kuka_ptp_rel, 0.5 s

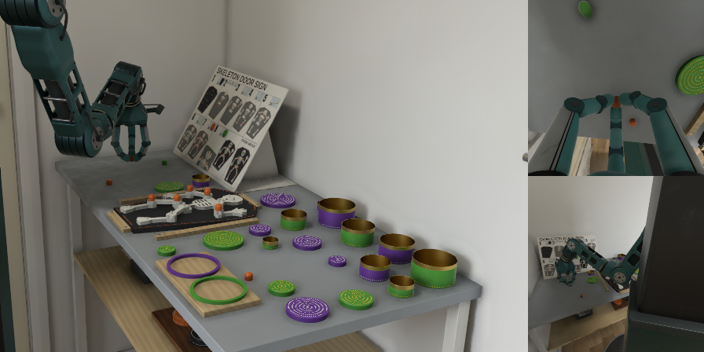R joints -80 21 99 15 -82 160, 132 464 56, 1 1 -100, 23 -97 -1, 10, tips 0 -12 151, 12 7 151, -11 7 151. Torso joints 641. Base. Camera 658 -1321 593, -9 95 -30, 99 10 4

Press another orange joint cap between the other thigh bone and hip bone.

PTP_REL {A1 12.57, A2 -9.77, A3 16.86, A4 3.06, A5 -8.39, A6 -2.32}
GRIP(0.0)
